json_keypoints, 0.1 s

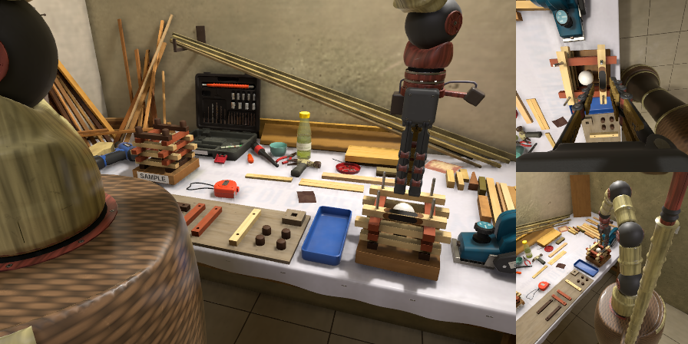R 324 -534 201, 0 0 -100, -93 36 0, 33. Base. Camera -325 -288 503, 92 6 -40, 5 -100 -3
{"arm": {"points": [323.5, -534.4, 321.0, 348.7, -543.7, 201.1, 299.3, -524.8, 200.9]}, "base": [0.0, 0.0, 0.000]}

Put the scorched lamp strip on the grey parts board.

{"arm": {"points": [323.7, -533.5, 299.1, 348.9, -542.8, 179.2, 299.5, -523.9, 179.0]}, "base": [0.0, 0.1, 0.000]}
